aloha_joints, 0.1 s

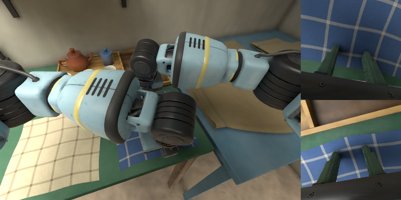R joints 121 14 -91 86 76 -82 61, 576 -10 795, 20 4 -98, 21 -98 0, 44. L joints 121 4 -93 112 76 -94 120, 389 -48 795, 20 4 -98, 20 -98 0, 45. Torso joints 296. Base. Head -5 49. Camera 224 -6 1194, 65 -5 -76, -8 -100 0
[2.113, 0.067, -1.628, 1.956, 1.318, -1.637, 2.090, 0.41, 2.103, 0.240, -1.585, 1.497, 1.331, -1.433, 1.065, 0.40, 0.296, 0.000, 0.000, 0.000, -0.081, 0.860]

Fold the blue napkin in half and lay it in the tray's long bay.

[2.108, 0.067, -1.633, 1.952, 1.314, -1.632, 2.087, 0.41, 2.095, 0.239, -1.589, 1.492, 1.328, -1.426, 1.062, 0.39, 0.296, 0.000, 0.000, 0.000, -0.079, 0.859]
